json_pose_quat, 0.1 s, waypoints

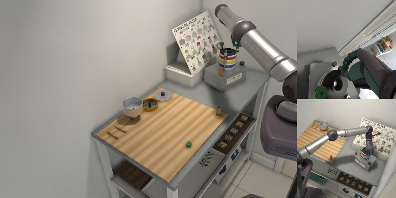R 355 -616 1113, 0 -1 -100, -94 -35 1, 20, tips 15 28 125, 24 62 125, 7 64 125, -10 43 56, -22 42 51. Base. Camera 198 854 1769, 39 -71 -59, -90 -42 -8
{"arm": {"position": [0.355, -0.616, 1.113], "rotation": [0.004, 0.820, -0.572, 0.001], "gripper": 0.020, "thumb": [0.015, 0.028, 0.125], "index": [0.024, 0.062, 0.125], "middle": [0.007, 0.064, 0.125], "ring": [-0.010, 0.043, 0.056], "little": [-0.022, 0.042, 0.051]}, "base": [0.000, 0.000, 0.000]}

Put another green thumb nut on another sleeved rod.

{"arm": {"position": [0.354, -0.615, 1.114], "rotation": [-0.001, 0.888, -0.459, 0.002], "gripper": 0.032, "thumb": [0.015, 0.022, 0.125], "index": [0.024, 0.071, 0.125], "middle": [0.007, 0.069, 0.125], "ring": [-0.010, 0.041, 0.059], "little": [-0.022, 0.041, 0.054]}}
